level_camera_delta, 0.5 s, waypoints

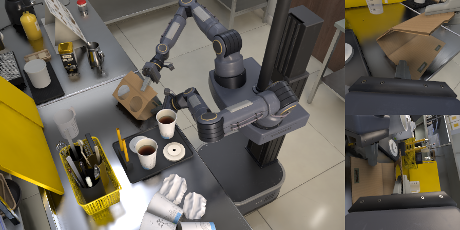R -154 1092 1121, -39 30 -87, -25 -94 -21, 2. L -111 1191 1071, -81 56 14, 17 1 99, 0. Base. Camera 2009, -1 75 66, 100 2 0

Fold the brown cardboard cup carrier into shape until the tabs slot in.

R451475460493500508498 L501509499500500497500 B500500500
